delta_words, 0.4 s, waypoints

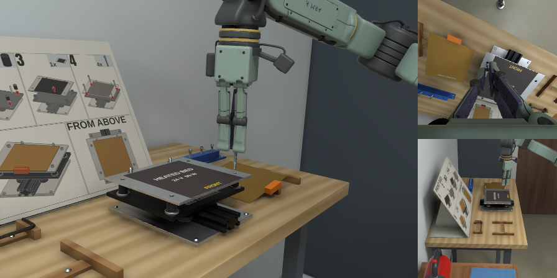R 45 140 645, 0 100 0, -28 0 -96, 7. Base. Camera 259, 1 21 98, 100 -5 0

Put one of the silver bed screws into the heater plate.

R right 1 down 10 near 1 open 1
